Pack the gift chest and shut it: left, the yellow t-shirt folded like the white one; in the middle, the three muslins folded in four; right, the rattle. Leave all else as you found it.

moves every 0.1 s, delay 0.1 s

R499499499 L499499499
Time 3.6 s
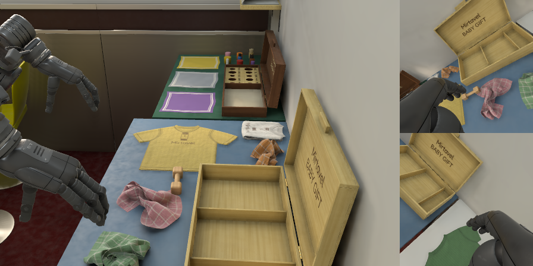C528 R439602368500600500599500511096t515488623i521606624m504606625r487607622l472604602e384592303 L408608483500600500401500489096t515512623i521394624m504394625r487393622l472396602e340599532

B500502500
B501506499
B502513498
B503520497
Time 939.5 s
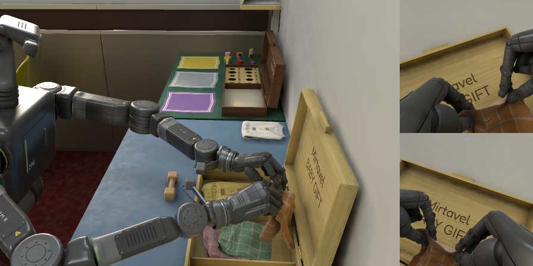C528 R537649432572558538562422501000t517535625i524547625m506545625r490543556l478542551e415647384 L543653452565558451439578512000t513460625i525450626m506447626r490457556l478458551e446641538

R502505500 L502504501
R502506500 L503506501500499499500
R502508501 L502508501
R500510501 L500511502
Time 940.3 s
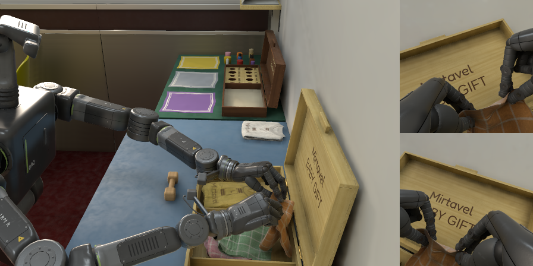C528 R537657431572558538562422501000t517535625i524547625m506545625r490543556l478542551e415652386 L544660452565558452439579512000t513460625i525450626m506447626r490457556l478458551e444647536

R486503502e491514498 L486502503
R485501502e491512497 L485501503
R486502502500500501500e491511497 L485503503500500501500
R486502502e492509497 L486502502
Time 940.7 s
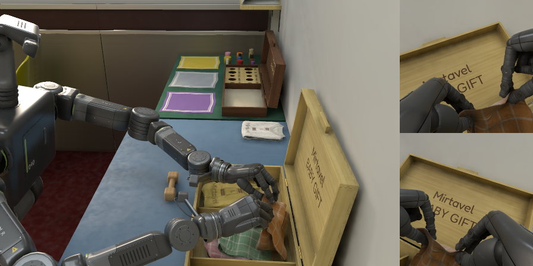C528 R531658432572558538562422501000t517535625i524547625m506545625r490543556l478542551e409660384 L537662453565558452439578512000t513460625i525450626m506447626r490457556l478458551e444649543

R488502502500500502500e493506497 L488502502500500502500
R489501502 L489501502
R492500502499500501500 L492500502500501501500
R494500502499500501500 L494501502500501501500
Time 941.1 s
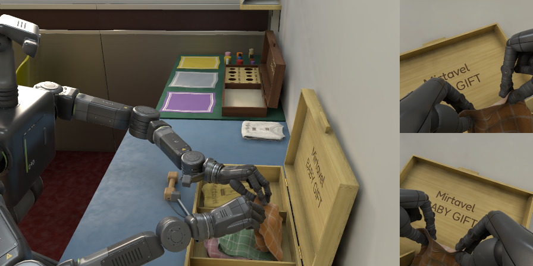C528 R527660432571560538564423501000t517535625i524547625m506545625r490543556l478542551e406662383 L533663453564560451437577512000t513460625i525450626m506447626r490457556l478458551e445650546

hold
hold
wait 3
L499497501
hold
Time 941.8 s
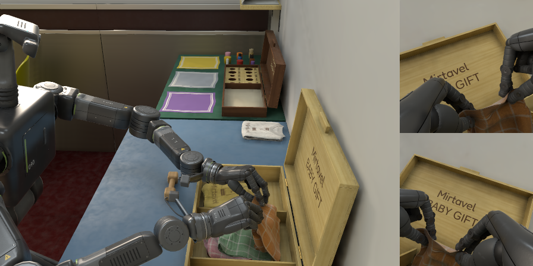C528 R526660432570560538565424502000t517535625i524547625m506545625r490543556l478542551e406662383 L532664453563560451437577512000t513460625i525450626m506447626r490457556l478458551e445650546

hold
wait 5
R500496501 L499496501
R501493501500500499500 L501493501
R503489500 L503489501
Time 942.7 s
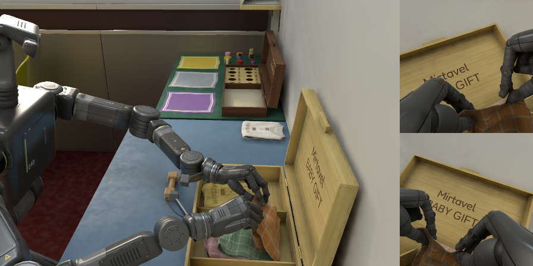C528 R527659432570560538564424502000t517535625i524547625m506545625r490543556l478542551e406662383 L533663453563560451437577512000t513460625i525450626m506447626r490457556l478458551e445649546

R506487500500500498500 L505487501e503488495
R509487500500500496500 L507488500
R511489501500500495500 L510490500501499500500
R514492500500500495500 L513494500501500501500
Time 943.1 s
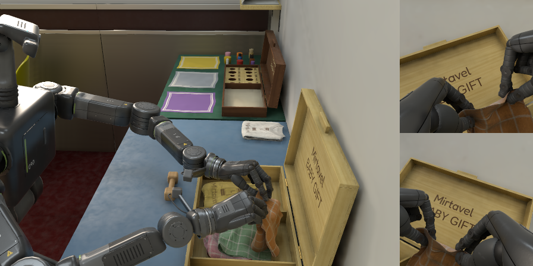C528 R529655432572558538562422502000t517535625i524547625m506545625r490543556l478542551e408660384 L535659453563560451437577512000t513460625i525450626m506447626r490457556l478458551e445646545

R517494499500500494500 L516495500500500501500
R518496499500501494500 L516497500500500501500
R518499499500501495500 L516498500500500502500
R516499499500500496500 L514499500500500502500
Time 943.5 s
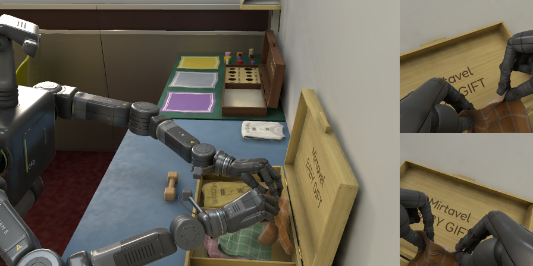C528 R538653431577551538555416501000t517535625i524547625m506545625r490543556l478542551e415658389 L543658452562562452436575513000t513460625i525450626m506447626r490457556l478458551e445643537

R513501500500500497500 L511501500501500502500
R508500500 L507501501
R505501500500500499500 L504500502500500501500
R502498500
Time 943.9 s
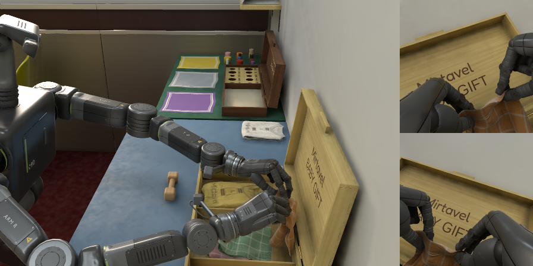C528 R543654431579549538552415501000t517535625i524547625m506545625r490543556l478542551e418656392 L547658451561564452434573514000t513460625i525450626m506447626r490457556l478458551e444641531

L499499502
hold
hold
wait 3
L498499501
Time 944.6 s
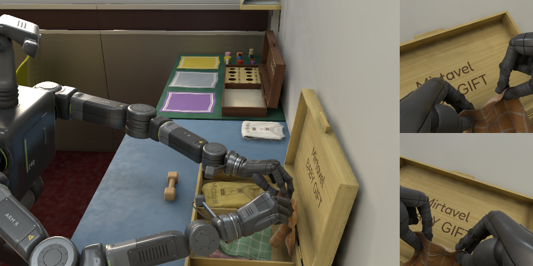C528 R544654431579548538552414501000t517535625i524547625m506545625r490543556l478542551e418655392 L548659452560564452433573514000t513460625i525450626m506447626r490457556l478458551e444641531

hold
hold
L498498502
hold
R498500501 L498499502
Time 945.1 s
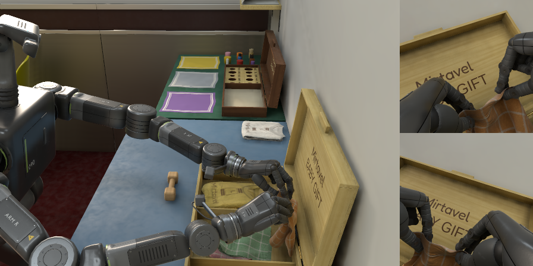C528 R544654431579548538552414501000t517535625i524547625m506545625r490543556l478542551e418655392 L548659451560564452433573514000t513460625i525450626m506447626r490457556l478458551e444641531

R498502501 L497501502
R497505502 L496504502
R495506502500500499500 L495505503
R491505502 L493505504
